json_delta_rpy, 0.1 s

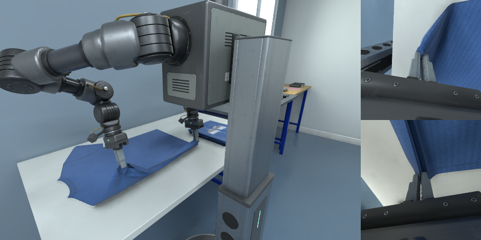R 309 -220 59, -19 0 -98, 98 0 -19, 5. L 256 287 136, -37 0 -93, 93 0 -37, 5. Base. Camera -339 569 531, 66 -67 -33, -71 -70 -1

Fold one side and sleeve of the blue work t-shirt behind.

{"right": {"position": {"x": 5.0, "y": -0.1, "z": 1.6}, "rotation": {"roll": 0.2, "pitch": 1.0, "yaw": 0.0}, "grip": 0.06}, "left": {"position": {"x": 13.5, "y": 0.1, "z": 4.0}, "grip": 0.06}}
